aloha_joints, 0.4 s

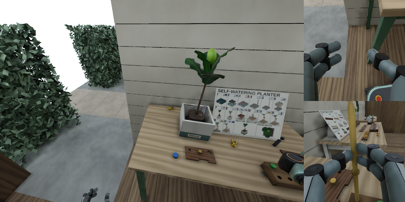R joints 1 53 65 141 65 14, 402 -857 990, 9 -100 -2, -100 -9 0, 4, tips 0 -11 145, 12 10 146, -12 10 147. L joints -57 10 137 1 -29 88, 307 242 844, 78 -6 -63, -17 -98 -11, 42, tips 0 30 146, 12 -29 147, -12 -29 146. Torso joints 723. Base. Head 0 35. Camera 139 -1 1504, 82 0 -57, 0 -100 0
[-0.992, 0.183, 2.393, 0.013, -0.505, 1.542, 0.33, 0.000, 0.030, 0.146, 0.012, -0.029, 0.147, -0.012, -0.029, 0.146, 0.023, 0.934, 1.137, 2.452, 1.131, 0.247, 0.03, 0.000, -0.011, 0.145, 0.012, 0.010, 0.146, -0.012, 0.010, 0.147, 0.723, 0.000, 0.000, 0.000, 0.002, 0.608]

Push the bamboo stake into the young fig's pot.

[-0.992, 0.183, 2.393, 0.013, -0.504, 1.543, 0.33, 0.000, 0.030, 0.146, 0.012, -0.030, 0.147, -0.012, -0.029, 0.146, -0.057, 1.037, 1.269, 2.582, 1.199, 0.216, 0.00, 0.000, 0.010, 0.134, 0.012, -0.005, 0.139, -0.012, -0.007, 0.139, 0.723, 0.000, 0.000, 0.000, 0.002, 0.608]
